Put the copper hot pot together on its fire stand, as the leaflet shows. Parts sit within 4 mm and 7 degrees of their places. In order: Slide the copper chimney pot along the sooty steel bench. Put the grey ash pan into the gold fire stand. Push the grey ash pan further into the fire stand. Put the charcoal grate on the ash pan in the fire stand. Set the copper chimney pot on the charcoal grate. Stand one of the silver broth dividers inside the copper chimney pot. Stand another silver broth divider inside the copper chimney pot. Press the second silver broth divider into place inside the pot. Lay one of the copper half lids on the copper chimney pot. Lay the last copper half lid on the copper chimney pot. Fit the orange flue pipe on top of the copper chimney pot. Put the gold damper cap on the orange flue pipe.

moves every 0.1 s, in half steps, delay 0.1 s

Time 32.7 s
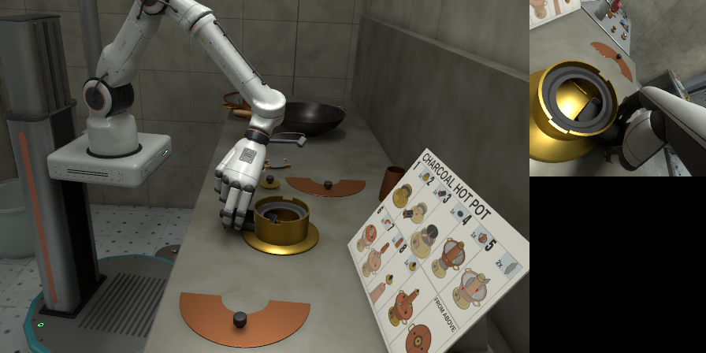C524 R487640498481598508471502404060t521526676i534608678m509608678r486561580l469559572e430510558

R516500496t501510498i500495499m500495499
Rt500499500i500501500m500501500
Rt500499500i500501500m500501500
Rt500499500i500502500m500502500
Rt500499500i500503500m500502500
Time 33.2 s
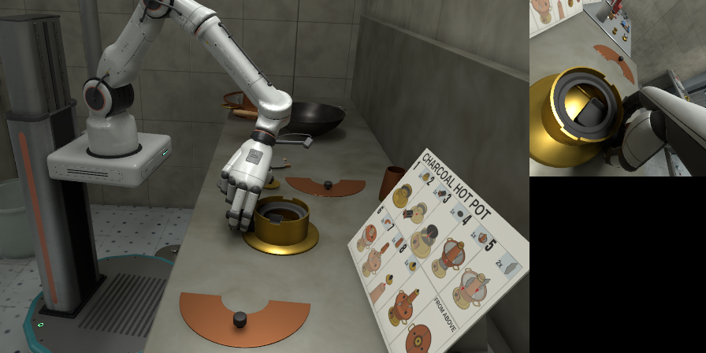C524 R490640498481598507471501404065t521523677i534609678m509609678r486561580l469559572e433512557

R498500499500500500500t500494500i500506500m500505500r500499502l500499502
Rt500494500i500508500m500505500r500498506
Rt500497500i500507500m500502500r500498505l501497507
Rt501500500i500501500r500498509l501499504
R498494501i500497500l501498507
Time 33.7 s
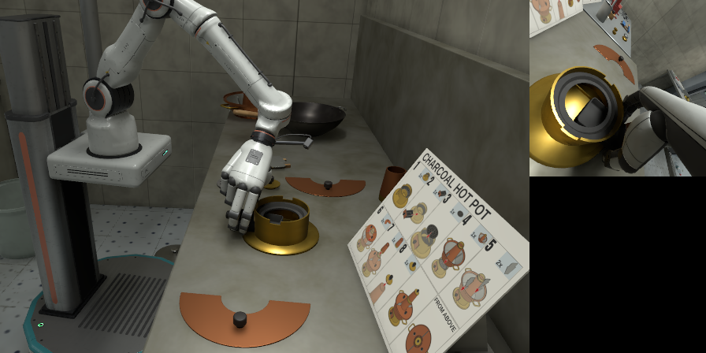C524 R490641497481598507471501404077t521518677i534617678m509614678r486559585l469557577e433512557

R498478501r500499507l501499506
R495462503r500500503l501499505
R484452512r500500502
R468454524
R450470537l500500501
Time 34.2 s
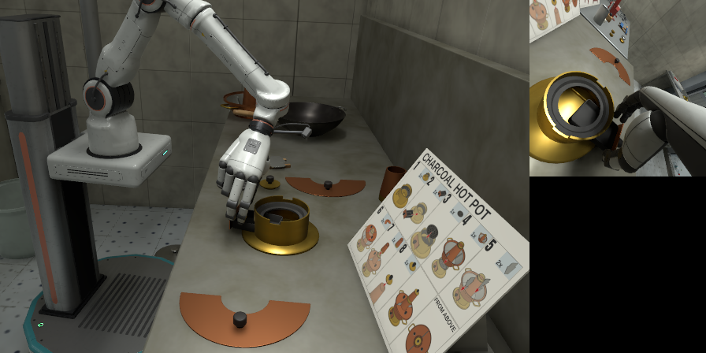C524 R488633499481598507471501404074t521518677i534614678m509614678r486557593l470555584e429509559

R436490550
R439506553
R449514548
R475528536
R497538524
